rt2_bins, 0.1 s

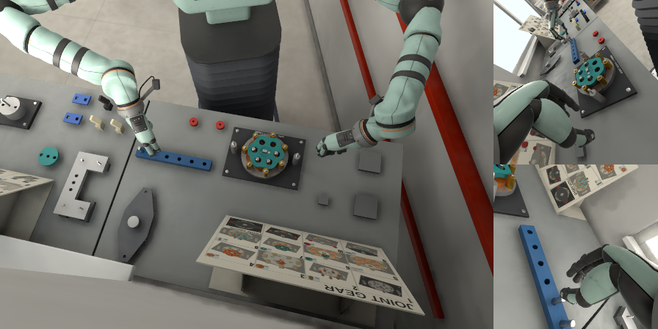R 431 -255 84, 1 1 -100, 98 18 1, 18, tips 13 24 104, 20 55 106, 5 55 105. L 539 204 119, 0 0 -100, 0 100 0, 22, tips 13 -15 104, 13 -63 105, 5 -37 63. Base. Camera 851 -31 924, -36 2 -93, 14 99 -3

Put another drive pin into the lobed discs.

0 128 125 124 128 128 128 197 128 128 128 128 128 128 128 128 128 128 128 128 128 128 128 185 128 128 128 128 128 128 128 128 128 128 128 128
